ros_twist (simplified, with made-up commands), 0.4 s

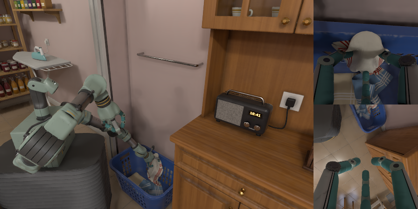R 409 -142 921, 27 19 -94, 95 -22 23, 30, tips 0 -22 146, 20 11 146, -20 11 147. L 599 441 215, 47 39 -79, 87 -32 37, 64, tips 0 40 147, 35 -21 147, -35 -20 147. Camera 531 -909 1400, 6 90 -43, 100 -7 0

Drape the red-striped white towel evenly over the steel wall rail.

right_twist: {linear: {x: 0.000, y: 0.000, z: 0.000}, angular: {x: 0.00, y: 0.00, z: 0.00}}
right_gripper: {position: 0.029}
right_thumb: {thumb_x: 0.000, thumb_y: 0.000, thumb_z: 0.000}
right_index: {index_x: 0.000, index_y: 0.000, index_z: 0.000}
right_middle: {middle_x: 0.000, middle_y: 0.000, middle_z: 0.000}
left_twist: {linear: {x: 0.006, y: 0.005, z: 0.005}, angular: {x: 0.00, y: 0.00, z: 0.00}}
left_gripper: {position: 0.050}
left_thumb: {thumb_x: 0.000, thumb_y: -0.014, thumb_z: 0.000}
left_index: {index_x: -0.011, index_y: 0.006, index_z: 0.000}
left_middle: {middle_x: 0.015, middle_y: 0.008, middle_z: 0.000}
